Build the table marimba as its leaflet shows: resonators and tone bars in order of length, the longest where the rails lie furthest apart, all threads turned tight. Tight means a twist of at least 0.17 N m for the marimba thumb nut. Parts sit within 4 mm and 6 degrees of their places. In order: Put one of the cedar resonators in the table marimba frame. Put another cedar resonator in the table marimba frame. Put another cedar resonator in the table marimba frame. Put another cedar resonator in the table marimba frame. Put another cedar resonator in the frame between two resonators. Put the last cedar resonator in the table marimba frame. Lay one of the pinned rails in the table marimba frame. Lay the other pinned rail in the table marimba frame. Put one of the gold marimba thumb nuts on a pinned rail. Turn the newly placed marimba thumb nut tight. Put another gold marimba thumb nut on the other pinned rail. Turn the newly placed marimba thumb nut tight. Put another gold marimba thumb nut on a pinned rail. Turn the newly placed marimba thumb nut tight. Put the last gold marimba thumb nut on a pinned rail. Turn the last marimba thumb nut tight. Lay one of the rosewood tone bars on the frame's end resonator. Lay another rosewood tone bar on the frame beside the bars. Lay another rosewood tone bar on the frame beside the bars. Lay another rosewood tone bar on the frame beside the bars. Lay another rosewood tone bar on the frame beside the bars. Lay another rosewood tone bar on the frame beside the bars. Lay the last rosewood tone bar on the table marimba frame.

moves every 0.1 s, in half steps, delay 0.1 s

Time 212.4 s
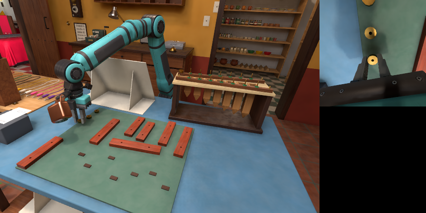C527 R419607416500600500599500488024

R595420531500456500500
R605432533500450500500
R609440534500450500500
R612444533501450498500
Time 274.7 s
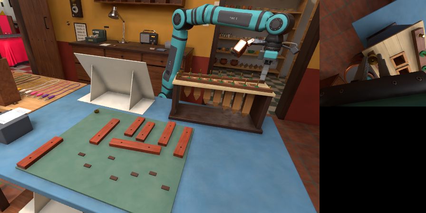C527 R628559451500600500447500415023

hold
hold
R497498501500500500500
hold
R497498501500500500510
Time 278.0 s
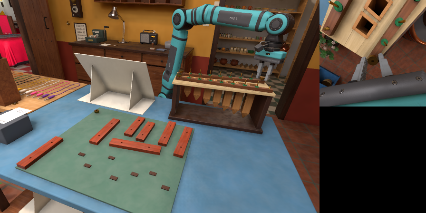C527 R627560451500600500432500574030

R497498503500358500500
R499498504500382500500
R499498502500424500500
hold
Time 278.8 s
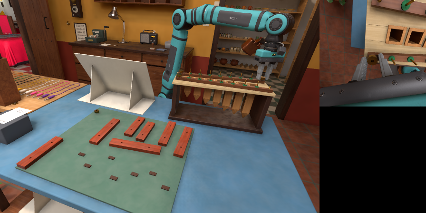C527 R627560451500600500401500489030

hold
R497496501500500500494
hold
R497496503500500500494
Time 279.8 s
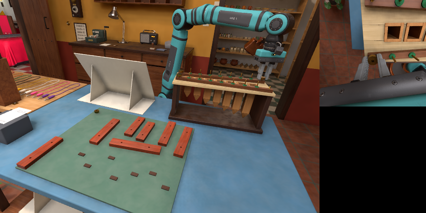C527 R628560451500600500400500508023

R497498503500642500500
R497498503500644500500
R499498504500644500500
R499498504500644500500
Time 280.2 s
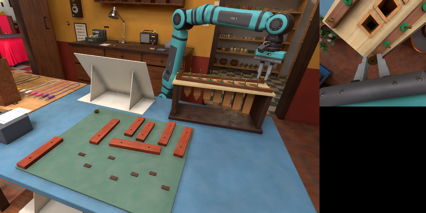C527 R627560451500600500435500576023

R499498504500644500500
R499498502500642500500
R499498502500642500500
R499498502500642500500
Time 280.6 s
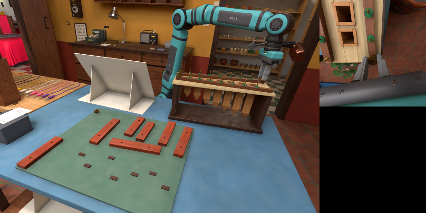C527 R627560451500600500510500599023

R499498502500642500500
R499498502498642499500
R500498500498642499500
R500498500498642499500
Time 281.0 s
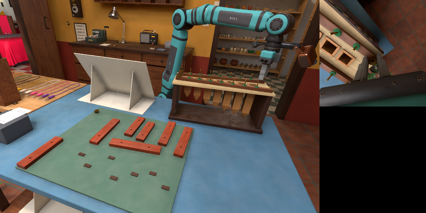C527 R628560451500600500579500562023

R500498500498642499500
R498498499500642500500
R498498499500642500500
R498498499499642502500
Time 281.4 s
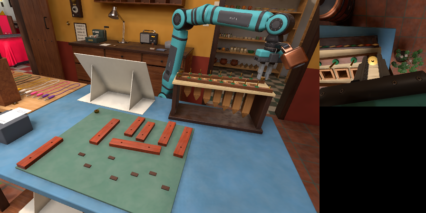C527 R628560451500600500599500486023

R498498499499642502500
R498498499499642502500
R498498499499644502500
R496498499499644502500
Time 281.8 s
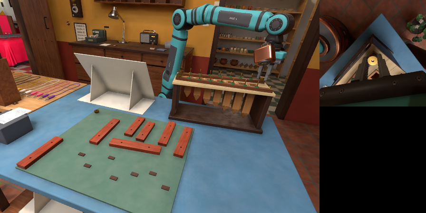C527 R628560451501600500559500419023

R496498500499642502500
R496498500500642500500
R496498500500640500500
R496498500500610500500
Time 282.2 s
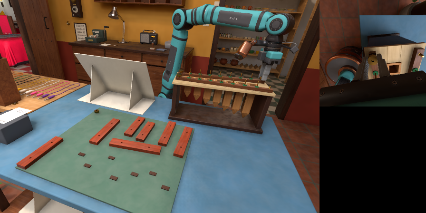C527 R628560451500600500482500402023

R496498500500566500500
R496498500500528500500
hold
hold
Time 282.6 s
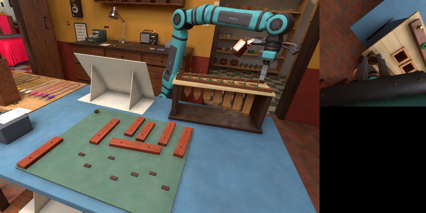C527 R628560451500600500438500421023

hold
R496498500500500500510
R496498500500500500507
hold
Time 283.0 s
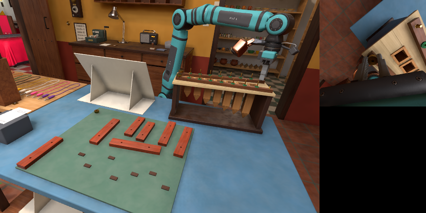C527 R628560451500600500437500422031

hold
R499496504500486500500
R499496502500446500500
R499496502500402500500
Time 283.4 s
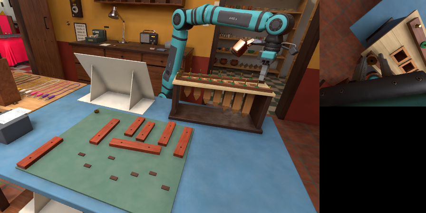C527 R627560451500600500438500421030

R499496502500372500500
R497498503500360500500
R497498503500358500500
R497498503498358499500
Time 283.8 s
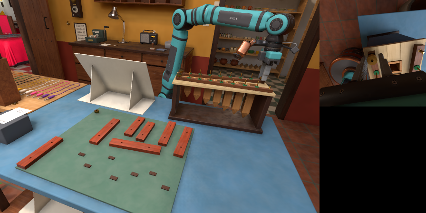C527 R627560451500600501494501400030

R499496502498358499500
R499496502498358499500
R499496502498358499500
R497498503500358500500
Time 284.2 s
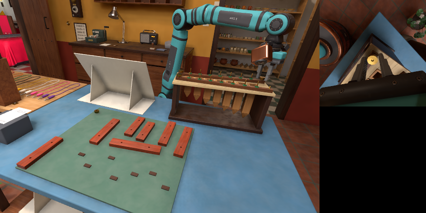C527 R627560451500600500568500427030

R497498503500358500500
R497498503500358500500
R499496502501358498500
R499496502501358498500
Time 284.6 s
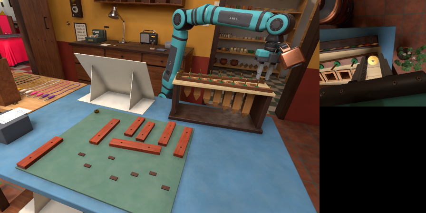C527 R627560451499600500600501498030

R497496501501358498500
R497498503501358498500
R497498503501358498500
R497498503501358498500
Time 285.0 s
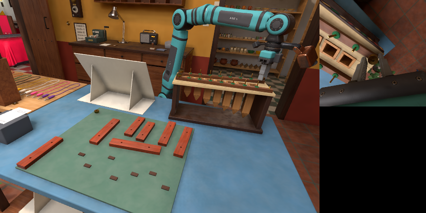C527 R627560451499600500571500571030

R499496502501358498500
R499496502500358500500
R499496502500358500500
R497498501500358500500
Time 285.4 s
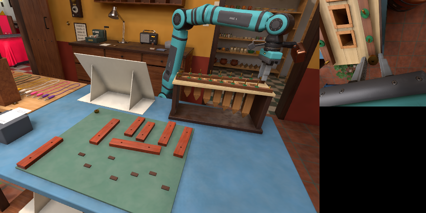C527 R627560451500600500498500600030

R497498501500358500500
R497498501500358500500
R499496502502358501500
R499496504502358501500
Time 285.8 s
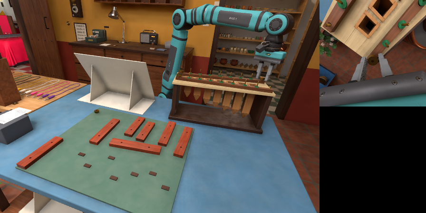C527 R627560451500600499426501568030

R499496502502362501500
R497498503500398500500
R497498501500442500500
hold
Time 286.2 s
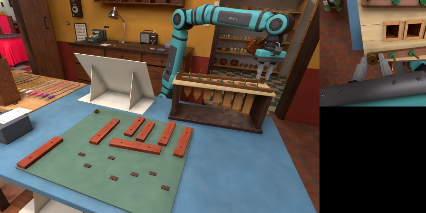C527 R627560451500600500400500498030

hold
hold
hold
R499496504500500500494
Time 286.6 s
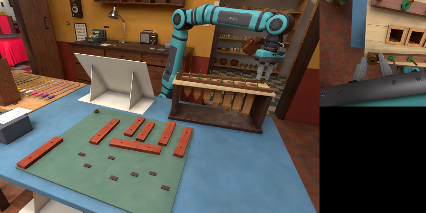C527 R627560451500600500401500489030

hold
R497496503500500500494
hold
R497496503500500500494
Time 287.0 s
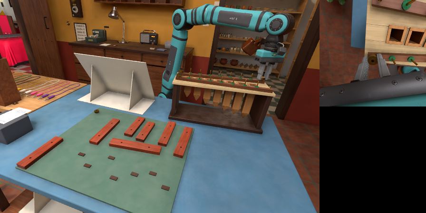C527 R628560451500600500401500489023

hold
R497496503500520500500
R497496503500562500500
R497498503500604500500
R497498503500630500500
R497498503500640500500
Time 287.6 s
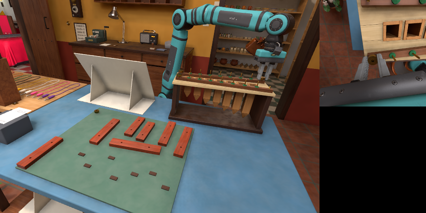C527 R628560451500600500401500515023

R497498503500644500500
R497498503500644500500
R499498504500644500500
R499498504500644500500
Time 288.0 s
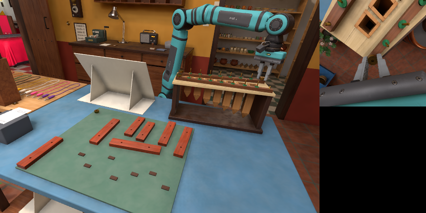C527 R628560451500600500441500581023

R499498504500644500500
R499498502500644500500
R499498502500644500500
R499498502500642500500
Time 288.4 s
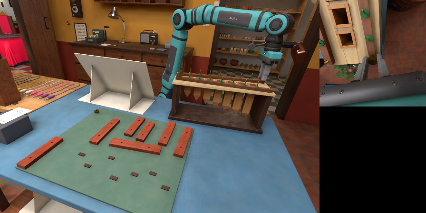C527 R628560451500600500518500598023

R499498502500642500500
R499498502500642500500
R499498502500642500500
R500498500500642500500
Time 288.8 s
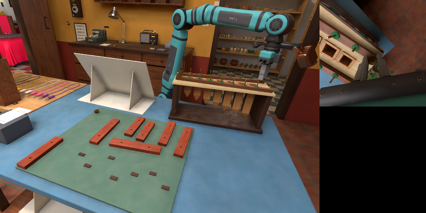C527 R628560451500600500583500555023

R500498500500642500500
R498498499500642500500
R498498499500642500500
R498498499500642500500
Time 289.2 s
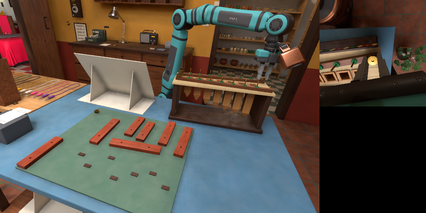C527 R628560451500600500598500478023

R498498499499642502500
R498498499499642502500
R497498501500642500500
R497498501500644500500
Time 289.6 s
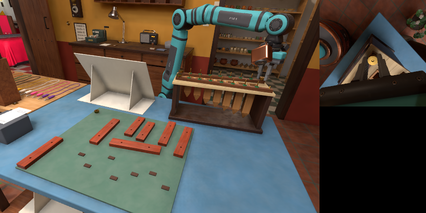C527 R628560451500600500552500415023

R497498501500644500500
R497498501500642500500
R497498501500632500500
R497498501500592500500
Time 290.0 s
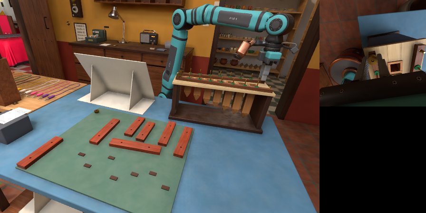C527 R628560451500600500474500403023

R497496501500550500500
hold
hold
hold
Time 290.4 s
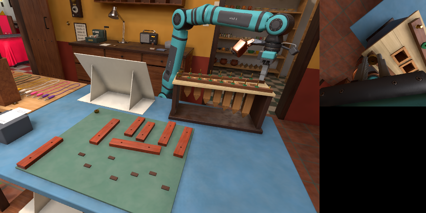C527 R628560451500600500438500422023

R496496500500500500510
R496496500500500500507
hold
R499498502500472500500
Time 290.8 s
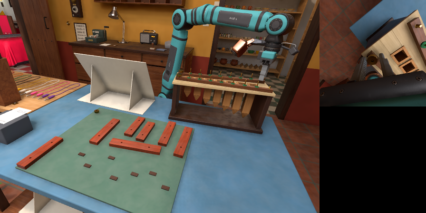C527 R627560451500600500437500422029

R499498502500428500500
R499498502500388500500
R497498503500366500500
R497498503500360500500
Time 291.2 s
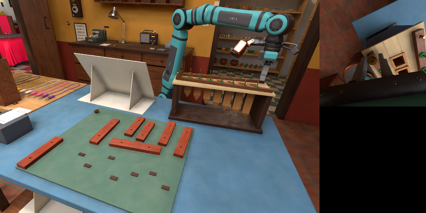C527 R627560451500600500463500407030

R499496504500358500500
R499496504500358500500
R499496502498358499500
R497498501498358499500
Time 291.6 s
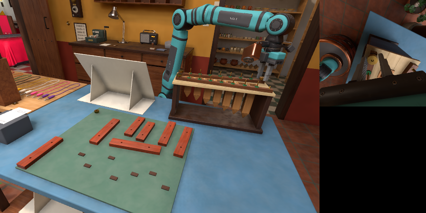C527 R627560451500600501541501409030

R497498501498358499500
R497498503498358499500
R499496504500358500500
R499496504501358498500
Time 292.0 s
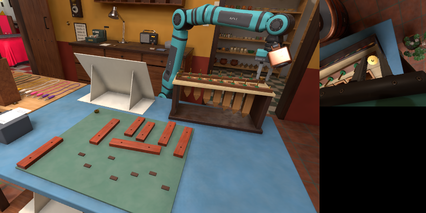C527 R627560451499600500594501466030

R499496502501356498500
R497498501501356498500
R497498501501358498500
R497498503500358500500
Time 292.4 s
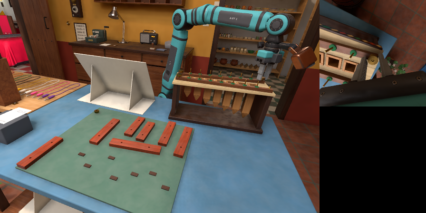C527 R628560451500600500589500545030

R497496503500358500500
R497496503501358498500
R497496501501358498500
R499498502501358498500
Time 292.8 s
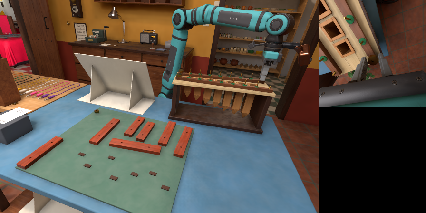C527 R627560451499600500529500596030

R499498502500358500500
R499498502500358500500
R497496501500358500500
R497496501500358500500
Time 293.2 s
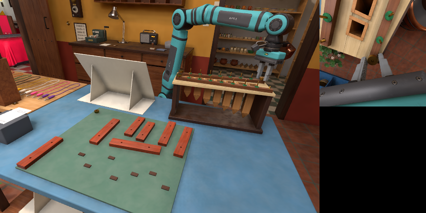C527 R627560451500600500452500588030

R497496501500358500500
R499498502502358501500
R499498502501374503500
R499498502499416502500
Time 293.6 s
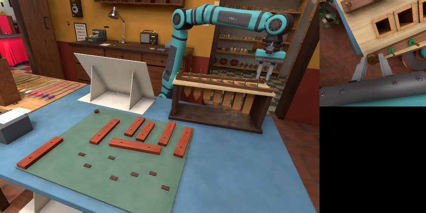C527 R627560451501600500403501526030

R497496503499458502500
R497496503
hold
hold
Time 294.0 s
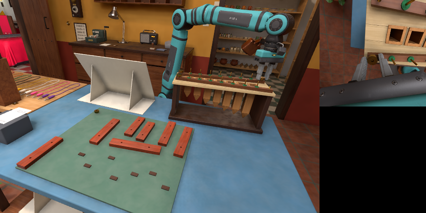C527 R627560451500600500401500489030

R499498502
R499498502500500500494
hold
R499498502500500500494
hold
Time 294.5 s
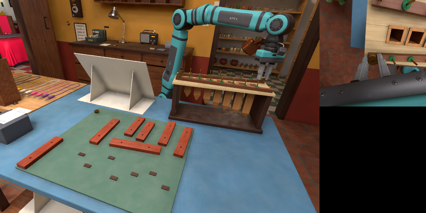C527 R628560451500600500401500489024

R499496502500508500494
R499496502500546500500
R499498502500592500500
R499498502500626500500
